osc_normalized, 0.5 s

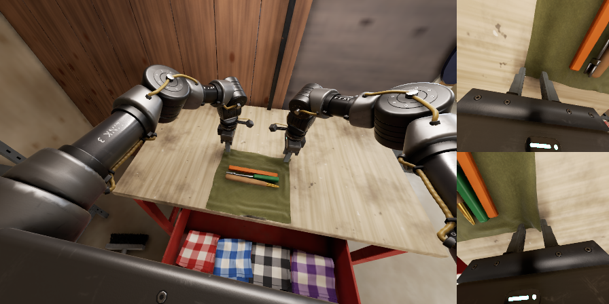R 628 -145 869, 0 0 -100, 100 0 0, 32. L 641 109 864, 0 0 -100, -100 1 0, 31. Base. Camera 125 14 1457, 63 12 -77, 18 -98 0

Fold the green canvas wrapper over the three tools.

[0.076, -0.015, -0.116, 0.000, 0.000, 0.000, 0.51, -0.004, 0.027, -0.129, 0.001, 0.001, -0.007, 0.50, 0.000, 0.000, 0.000]
